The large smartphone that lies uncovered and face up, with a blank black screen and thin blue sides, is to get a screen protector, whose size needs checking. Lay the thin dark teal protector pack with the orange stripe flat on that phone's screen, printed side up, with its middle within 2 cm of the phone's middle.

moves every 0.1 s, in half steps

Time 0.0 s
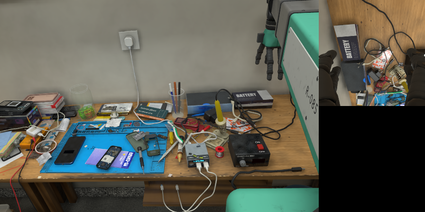C531 R598598455500600500494500400126t518426647i518574647m482574647r482426647e591536432

Rt500501500i500499500m500499500r500501500
R490500502500494500500t500509500i500491500m500491500r500509500
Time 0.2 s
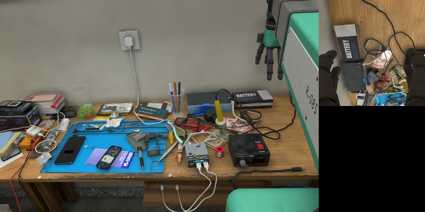C531 R598598456500600500494500400126t518427647i518573647m482573647r482427647e591536432

R476500503500484500500t500512500i500488500m500488500r500512500
R457500505503472499500t500511500i500489500m500489500r500511500
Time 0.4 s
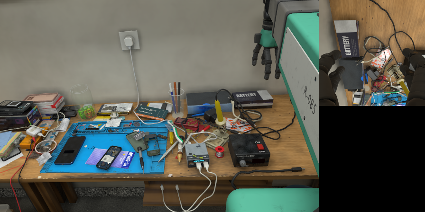C531 R595598456500600500502500400111t518437647i518563647m482563647r482437647e589536432

R439500509503460499500t500507499i500490499m500490499r500510499
R420500511503448499500t500506500i500489500m500489500r500511500
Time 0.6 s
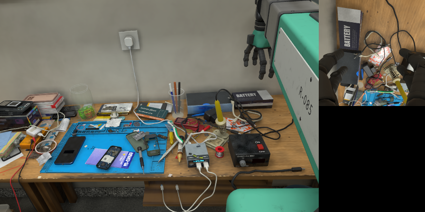C531 R587598457500600501519501402100t518441647i518557647m482557647r482443647e583536432

R410500512504440497500t500505500i500489500m500489500r500511500
R404500511504436497500t500506500i500488500m500488500r500512500
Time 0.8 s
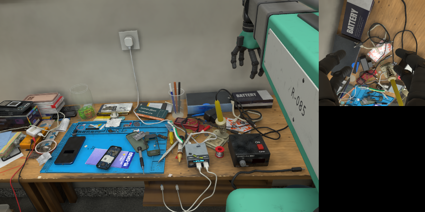C531 R577598458501600503542502409090t518444647i518550647m482550647r482450647e574536432

R401500512504434497500t500507500i500489500m500489500r500511500
R402500515504436497500t500508500i500490500m500490500r500510500
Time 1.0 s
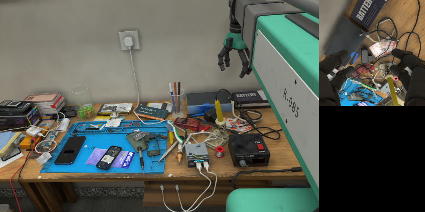C531 R566598460502600504563502423078t518449647i518543647m482543647r482457647e565536432

R402500515504436497500t500509500i500495500m500495500r500505500
R403500513502434496500t500509500i500496500m500496500r500504500
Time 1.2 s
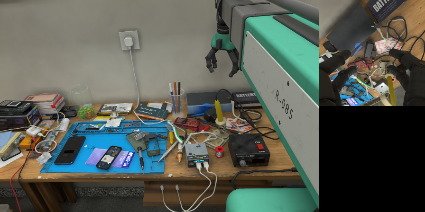C531 R555598462502600506580502441069t518455647i518540647m482540647r482460647e555536433

R401500512503434495500t500504500i500499500m500499500r500501500
R403500513505436496500t500506500i500486498m500486498r500514498
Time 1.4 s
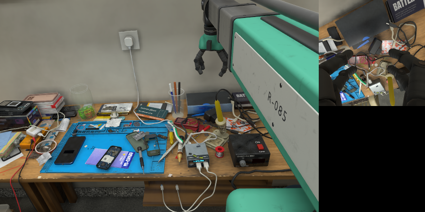C531 R544597463502600507593501463065t518458647i518539647m482539647r482461647e545536433

R403500513503436495500t500504500i500499500m500499500r500501500
R401500512503436495500t500508499i500491499m500491499r500509499
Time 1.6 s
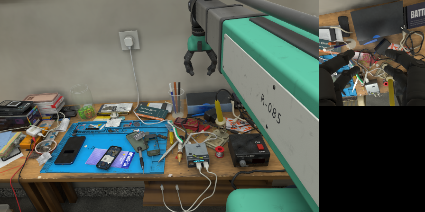C531 R534597464503600509599498486056t518462647i518534646m482534646r482466646e536536434

R401500514503436495500t500501500i500506501m500506501r500494501
R402498515501434494500
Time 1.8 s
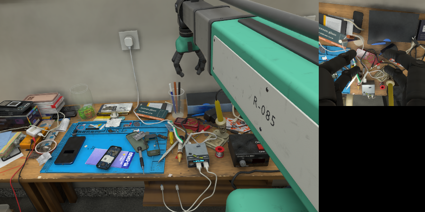C531 R523597466503599510599496511054t518464646i518534647m482534647r482466647e526536434

R402500515502434492500
R401500512502436492500
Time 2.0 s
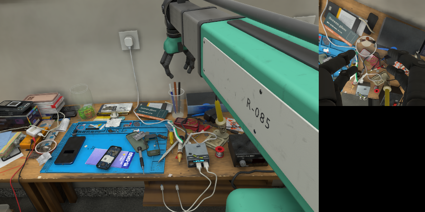C531 R512597467504599512593492535059t518462647i518538647m482538647r482462647e516536435

R402498510502436492500
R403498513502436492500
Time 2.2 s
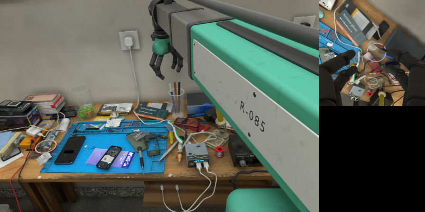C531 R501597469504599513582489557060t518462647i518538647m482538647r482462647e507536436

R402498515502436492500
R410500512502440492500
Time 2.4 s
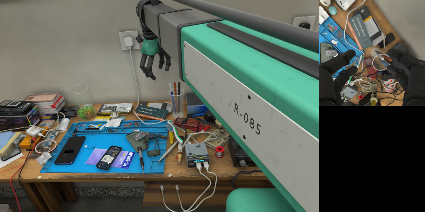C531 R490597470504599515565486575060t518462647i518538647m482538647r482462647e497536437

R423500510502448492500
R442500508501460494500
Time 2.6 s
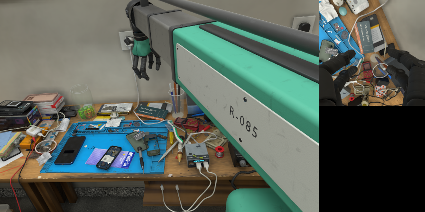C531 R483597471504599516550484585060t518462647i518538647m482538647r482462647e489536437

R459500506500474496500
R476500503501486498500
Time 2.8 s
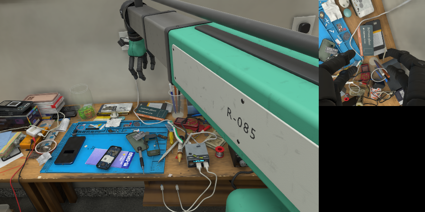C531 R479597472504599517542483589060t518462647i518538647m482538647r482462647e485536438

R490500502500494500500
R500500500
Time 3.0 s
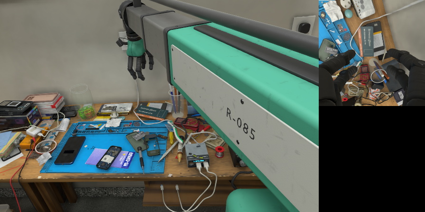C531 R478597472504599517541483590060t518462647i518538647m482538647r482462647e484536438

hold
hold
hold
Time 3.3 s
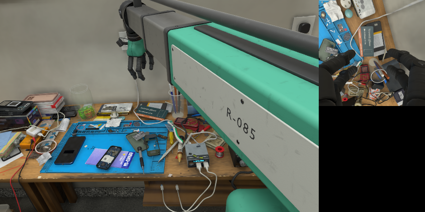C531 R478597472504599517541483590060t518462647i518538647m482538647r482462647e484536438

hold
R500506500e500506500
R500518500e500518500
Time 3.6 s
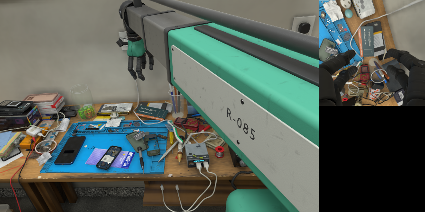C531 R478597472504599517541483590060t518462647i518538647m482538647r482462647e484537438

R500532500e500532500
R500542500e499540502
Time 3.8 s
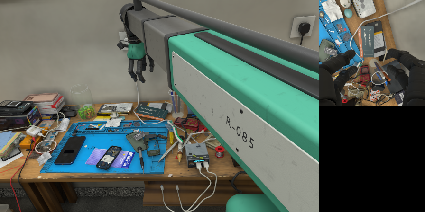C531 R478600472504599517541483590060t518462647i518538647m482538647r482462647e484540438

R500552500e499544502
R500556500e500544504
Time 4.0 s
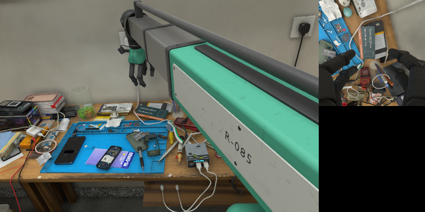C531 R478606472504599516541484590060t518462647i518538647m482538647r482462647e484545438

R500556500e500544504
R500558500e499544502
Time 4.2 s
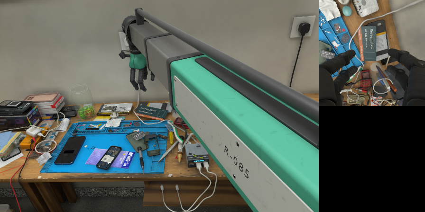C531 R478611472504599516541484590060t518462647i518538647m482538647r482462647e484550439

R500556500e499544502
R500554500e500544500
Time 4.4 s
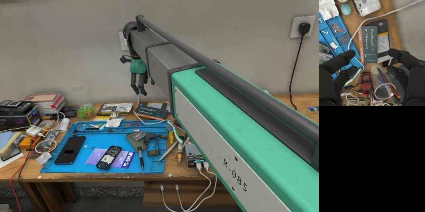C531 R478616472504599516541484590060t518462647i518538647m482538647r482462647e484555439

R500556500e500544500
R500556500e499544502
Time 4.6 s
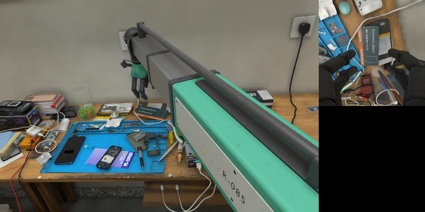C531 R478621472504599516541484590060t518462647i518538647m482538647r482462647e484560439

R500556500e499544502
R500556500e500544500
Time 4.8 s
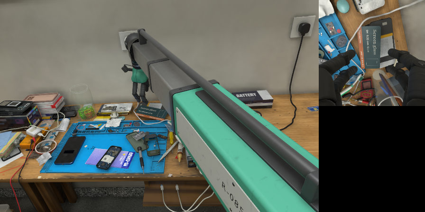C531 R478626472504599516541484590060t518462647i518538647m482538647r482462647e484565439

R500554500e500544500
R500556500e500544500
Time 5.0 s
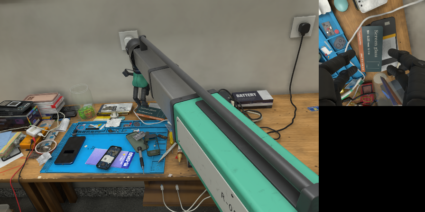C531 R478631472504599516541484590060t518462647i518538647m482538647r482462647e484570439

R500552500e500544500
R500542500e499544497
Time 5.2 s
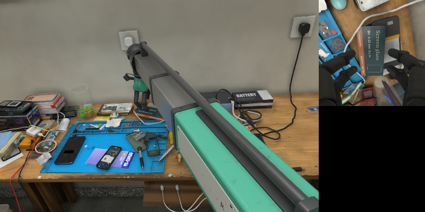C531 R478636472504599516541484590060t518462647i518538647m482538647r482462647e484575438

R500528500e499530497
hold
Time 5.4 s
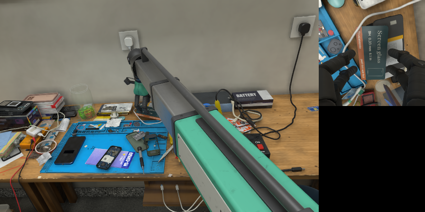C531 R478639472504599517541483590060t518462647i518538647m482538647r482462647e484579438

R500500500
hold
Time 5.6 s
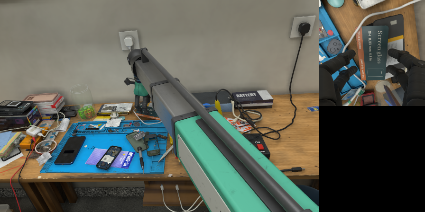C531 R478639472504599517541483590060t518462647i518538647m482538647r482462647e484579438

hold
R504502505
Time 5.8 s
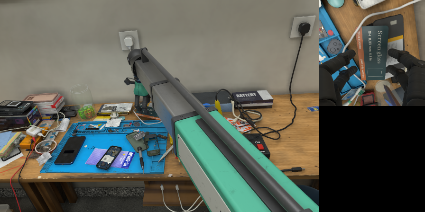C531 R478639472504599517541483590060t518462647i518538647m482538647r482462647e484578438

R509502509
R505500507
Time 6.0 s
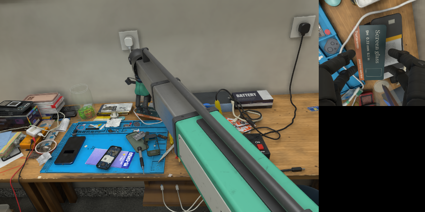C531 R479639473504599517541483590060t518462647i518538647m482538647r482462647e485579439

hold
hold
hold
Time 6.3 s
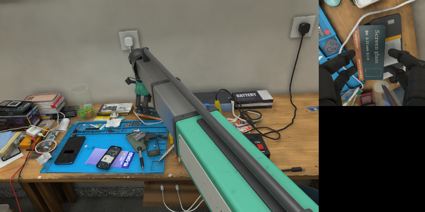C531 R479639473504599517541483590060t518462647i518538647m482538647r482462647e485579439

R500504500
R500518500e500518500
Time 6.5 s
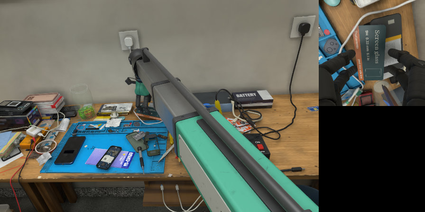C531 R479640473504599517541483590060t518462647i518538647m482538647r482462647e485579439

R502532501e500532500
R502536501e500536500
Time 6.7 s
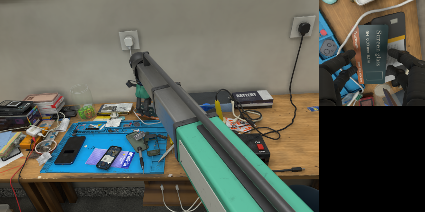C531 R479644473504599517541483590060t518462647i518538647m482538647r482462647e485582439

R500526500e500526500
hold
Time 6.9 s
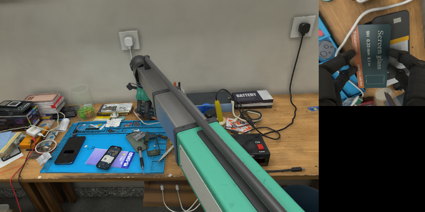C531 R479646473504599517541483590060t518462647i518539647m482539647r482462647e485585439

hold
Rt500499500
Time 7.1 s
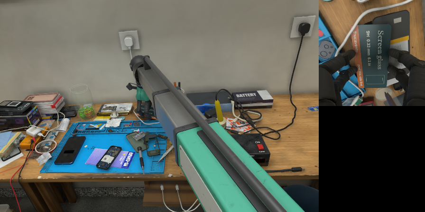C531 R479646473504599517541483590061t518462647i518539647m482539647r482462647e485586439

hold
hold
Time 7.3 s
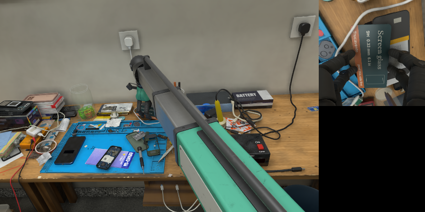C531 R479646473504599517541483590061t518462647i518539647m482539647r482462647e485585439

Rt500501500r500501500
Rt500505500r500505500
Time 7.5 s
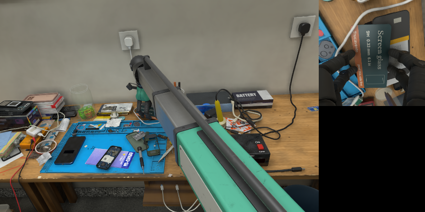C531 R479646473504599517541483590061t518462647i518539647m482539647r482462647e485585439

hold
Rt500505500r500505500
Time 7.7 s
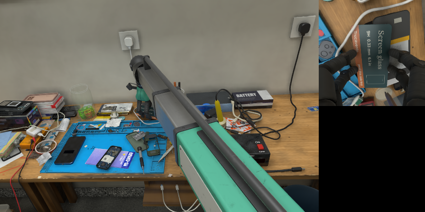C531 R479646473504599517541483590058t518465647i518539647m482539647r482464647e485585439

Rt500505500r500505500
Rt500505500r500505500
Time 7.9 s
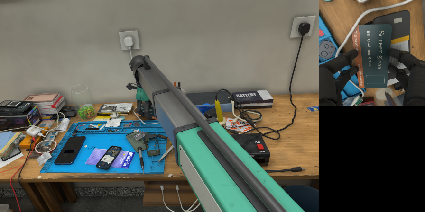C531 R479646473504599517541483590056t518468647i518539647m482540647r482464647e485585439

Rt500505500r500505500
Rr500505500
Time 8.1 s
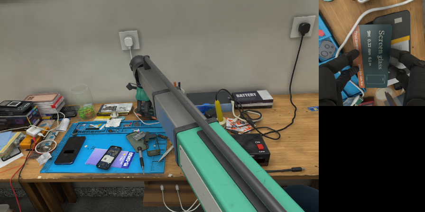C531 R479646473504599516541483590055t518469647i518540647m482540647r482465647e485585439

Rt500501500m500499500r500505500
Ri500499500m500500499r500506500
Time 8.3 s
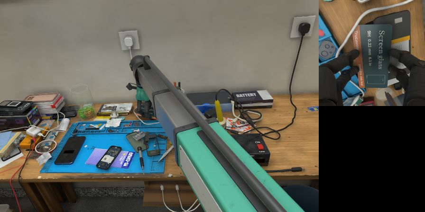C531 R479646473504599516541483590055t518470647i518540647m482540647r482466647e485585439

Ri500500499
Rt500504499i500496499m500496499r500504499
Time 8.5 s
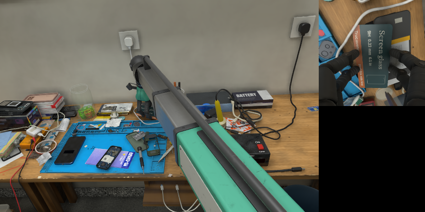C531 R479646473504599516541484590055t518470647i518541647m482541646r482467647e485585439

Rt500507498i500490499m500490499r500509498
hold
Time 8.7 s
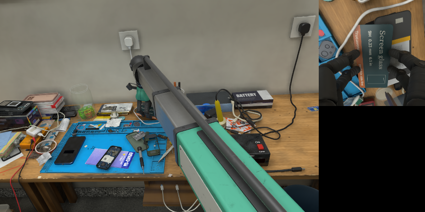C531 R479646473504599516541484590050t518471646i518538646m482537646r482469646e485585439

Rt500507498i500490499m500490499r500509498
Rt500507498i500490499m500490499r500510498
Rt500509498i500489499m500489499r500511498
Ri500488499m500488499r500512498
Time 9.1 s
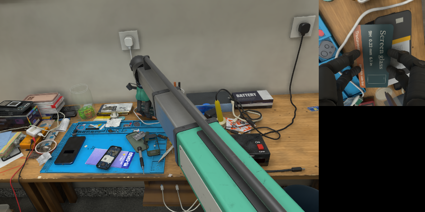C531 R479646473504599517541483590049t518472646i518537646m482537646r482469646e485586439

R501498503
R501488503e501488503
